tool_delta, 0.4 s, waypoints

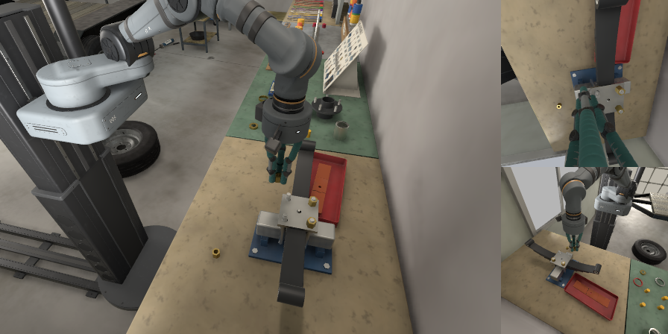R 77 471 478, -1 100 0, 93 1 36, 17. Base. Camera 669, 1 68 73, 100 -2 0

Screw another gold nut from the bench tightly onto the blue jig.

R464515511499500498492 B500500500
